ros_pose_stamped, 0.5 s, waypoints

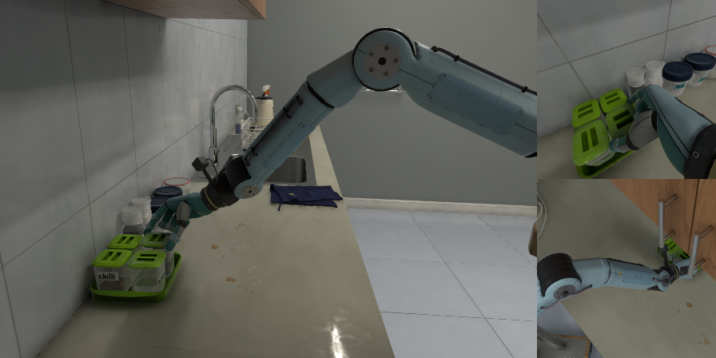R 879 439 89, -5 70 -71, 100 7 0, 55, tips 16 -1 124, 15 93 125, 6 44 69, -10 41 61, -21 40 55. Camera 118 787 489, 71 -63 -30, -66 -75 2
pose: {position: {x: 0.8792, y: 0.4388, z: 0.0888}, orientation: {x: -0.630, y: -0.676, z: -0.259, w: 0.281}}
gripper: {position: 0.0549}
thumb: {thumb_x: 0.0156, thumb_y: -0.0013, thumb_z: 0.1245}
index: {index_x: 0.0151, index_y: 0.0930, index_z: 0.1254}
middle: {middle_x: 0.0060, middle_y: 0.0441, middle_z: 0.0685}
ring: {ring_x: -0.0097, ring_y: 0.0411, ring_z: 0.0607}
little: {little_x: -0.0212, little_y: 0.0402, little_z: 0.0552}

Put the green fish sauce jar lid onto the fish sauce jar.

pose: {position: {x: 0.8791, y: 0.4392, z: 0.0810}, orientation: {x: -0.630, y: -0.676, z: -0.259, w: 0.281}}
gripper: {position: 0.0403}
thumb: {thumb_x: 0.0156, thumb_y: 0.0047, thumb_z: 0.1251}
index: {index_x: 0.0152, index_y: 0.0873, index_z: 0.1260}
middle: {middle_x: 0.0060, middle_y: 0.0441, middle_z: 0.0684}
ring: {ring_x: -0.0097, ring_y: 0.0411, ring_z: 0.0604}
little: {little_x: -0.0208, little_y: 0.0402, little_z: 0.0553}
